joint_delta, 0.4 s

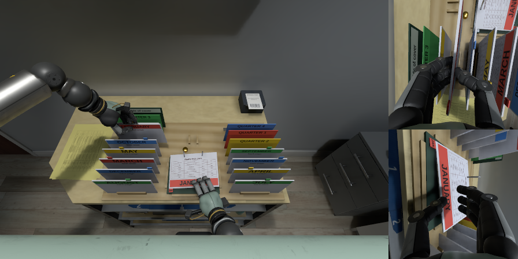R joints -8 33 -74 114 49 -25 14, 354 -19 79, 79 34 -52, 51 12 85, 20, tips 0 -21 145, 23 16 146, 0 16 146, -23 17 146. L joints 60 58 -67 95 -68 -3 120, 558 261 198, 17 -37 -91, -98 -1 -17, 0, tips 0 9 143, 23 -6 146, 0 -6 146, -23 -6 146. Torso joints 897. Base. Head 0 55. Camera 125 3 793, 57 0 -82, 0 -100 0

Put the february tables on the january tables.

R625685558629197435834497t500503500i500500500m500501500r500500501 L410573516654702488458501t500472481i500515492m500515492r500515492 B500500500
